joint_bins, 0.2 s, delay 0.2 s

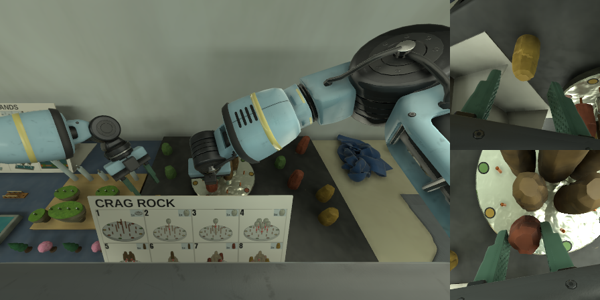R joints 122 0 -121 101 -99 57 99, 439 47 119, 34 5 -94, 11 -99 -1, 37. L joints 111 54 -117 98 123 -71 83, 408 255 109, -32 -38 -87, 78 -63 -1, 56. Torso joints 492. Base. Head 0 46. Camera 128 0 567, 70 0 -72, 0 -100 0

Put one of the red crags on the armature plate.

128 128 128 128 128 128 128 0 128 128 128 128 128 128 128 131 128 128 128 128 128 128
